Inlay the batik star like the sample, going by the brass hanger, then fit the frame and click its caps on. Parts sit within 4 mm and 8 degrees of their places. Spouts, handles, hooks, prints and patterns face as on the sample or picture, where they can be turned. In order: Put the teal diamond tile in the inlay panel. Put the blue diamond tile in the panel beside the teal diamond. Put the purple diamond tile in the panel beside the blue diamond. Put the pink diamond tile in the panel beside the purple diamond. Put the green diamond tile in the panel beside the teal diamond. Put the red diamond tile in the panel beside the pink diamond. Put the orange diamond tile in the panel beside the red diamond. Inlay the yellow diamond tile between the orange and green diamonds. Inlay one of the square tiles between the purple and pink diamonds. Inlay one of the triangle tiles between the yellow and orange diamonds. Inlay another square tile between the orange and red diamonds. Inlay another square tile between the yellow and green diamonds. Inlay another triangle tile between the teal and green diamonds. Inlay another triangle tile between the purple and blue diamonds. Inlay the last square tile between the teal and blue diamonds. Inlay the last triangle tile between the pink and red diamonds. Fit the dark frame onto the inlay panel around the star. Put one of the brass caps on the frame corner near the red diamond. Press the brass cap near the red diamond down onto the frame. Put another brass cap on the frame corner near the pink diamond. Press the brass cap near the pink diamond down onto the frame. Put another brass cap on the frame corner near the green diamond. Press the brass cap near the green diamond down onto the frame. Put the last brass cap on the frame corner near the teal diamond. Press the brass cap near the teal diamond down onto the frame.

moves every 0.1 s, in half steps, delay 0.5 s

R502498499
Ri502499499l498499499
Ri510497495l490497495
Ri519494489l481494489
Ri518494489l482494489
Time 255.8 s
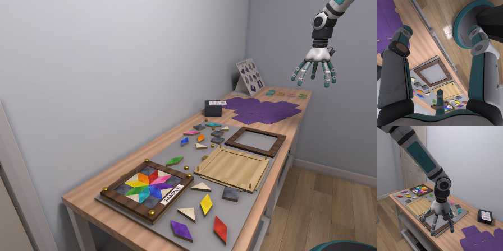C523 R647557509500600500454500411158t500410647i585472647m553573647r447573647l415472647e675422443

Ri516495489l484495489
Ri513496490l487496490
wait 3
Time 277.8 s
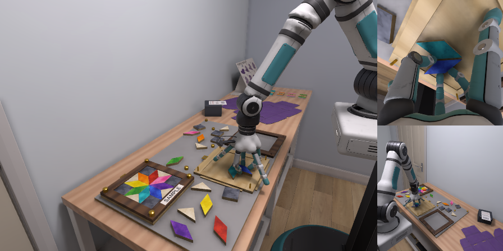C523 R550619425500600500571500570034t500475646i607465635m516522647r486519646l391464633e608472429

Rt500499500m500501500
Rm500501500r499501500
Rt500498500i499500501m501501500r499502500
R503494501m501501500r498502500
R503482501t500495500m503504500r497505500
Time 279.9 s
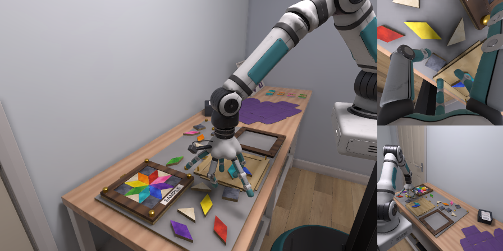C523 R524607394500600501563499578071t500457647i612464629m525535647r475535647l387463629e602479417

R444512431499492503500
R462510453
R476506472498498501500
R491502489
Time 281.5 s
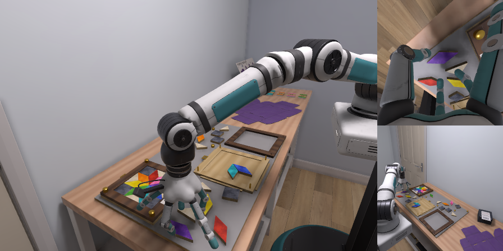C523 R494611359500600500553500585071t500457647i612464629m525535647r475535647l389464631e584518398

R504540502t500510500m494491500r506492500
R504534502499500503500t500511500m493490500r507491500
R504524502t500512500m492490500r507490500
R503512501m495493500
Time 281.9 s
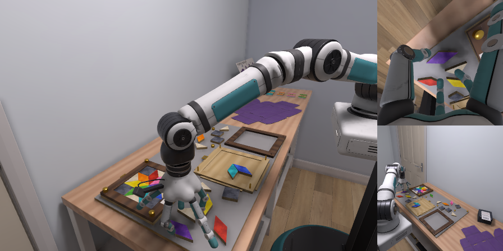C523 R494611359500600500553500585071t500457647i612464629m525535647r475535647l389464631e584518398

R503504501t500503499i498500502m498498499r501498499l500500499
Rt500501500i501500500m499498500r501499500l499499498
Rm499499499r502497500
Rt500502499i499500501m498497499r501498500l497499497
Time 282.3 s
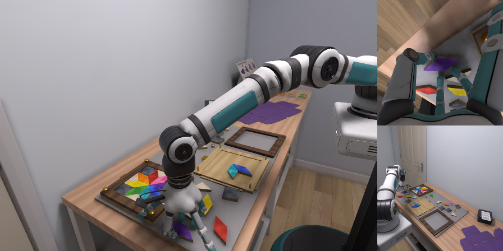C523 R494620359500600500553500585049t500468647i612464629m519526647r481527647l389464631e583522398

Rl498500498
Rt500503499i498500501
R503494501i499501501l499500499
R503482501i499501501
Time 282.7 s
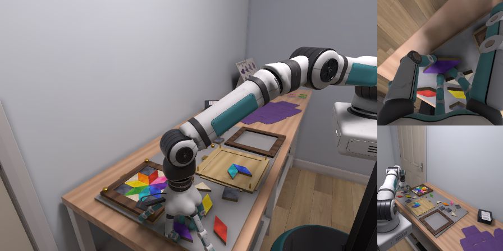C523 R494622359500600500553500585038t500473647i613463629m516522647r484522646l391464633e582523398

R504466502
R511450510500498500500
R521440522500494500500
R538446543500490500500
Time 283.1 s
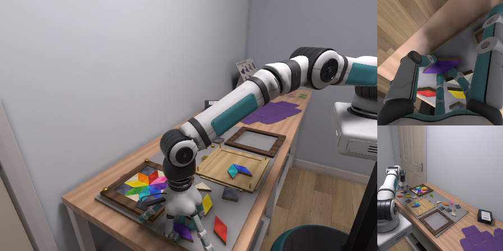C523 R494622359500600500553500585036t500474646i610464632m515522647r485520646l393465634e582523398

R555460563500484500500
R568476580502480499500
R576490590502478499500
R581498594499478498500
